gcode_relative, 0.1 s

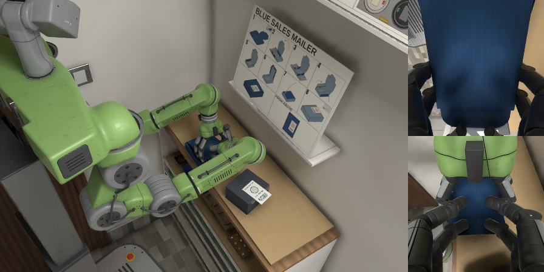R 506 -124 1014, 19 71 -68, 97 -26 0, 23, tips 19 -19 147, 18 20 147, -18 20 146, -18 -19 147. L 517 -82 950, -7 -23 -97, 96 -28 -1, 98, tips 19 57 148, 18 -57 148, -18 -55 149, -18 54 149. Base. Camera -164 -756 2050, 47 50 -73, 73 -69 0

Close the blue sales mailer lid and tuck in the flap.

T1 G91 G1 X-0.5 Y-1.2 Z-6.3 A0.9 B-0.4 C0.1 S23.4
T2 G91 G1 X0.0 Y0.0 Z0.0 A0.0 B0.0 C0.0 S82.9
